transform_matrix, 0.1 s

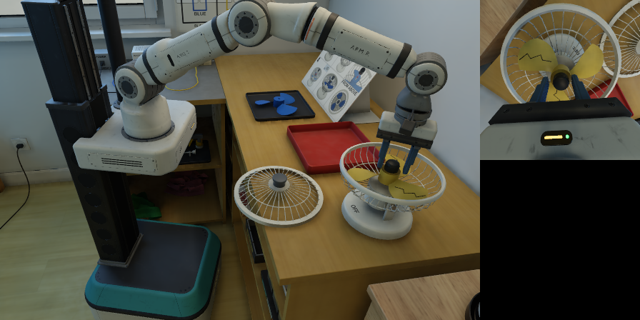R 744 -201 165, -1 0 -100, -96 28 1, 46. Base. Camera 464 -886 630, -10 81 -58, 99 13 2
matrix: -0.283 -0.959 -0.006 0.744 -0.959 0.283 0.000 -0.201 0.001 0.006 -1.000 0.165; gripper: 0.046
base: 0.000 0.000 0.000

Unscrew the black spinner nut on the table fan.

matrix: -0.283 -0.959 -0.007 0.744 -0.959 0.283 0.001 -0.201 0.001 0.007 -1.000 0.164; gripper: 0.006
